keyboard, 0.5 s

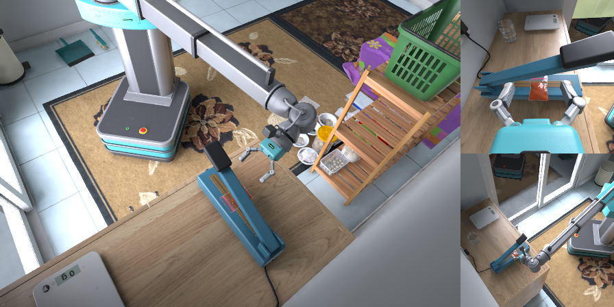R 86 650 387, -69 45 -57, -64 1 77, 70. Camera 834, 4 83 56, 100 -5 0

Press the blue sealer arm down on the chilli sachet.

> r50
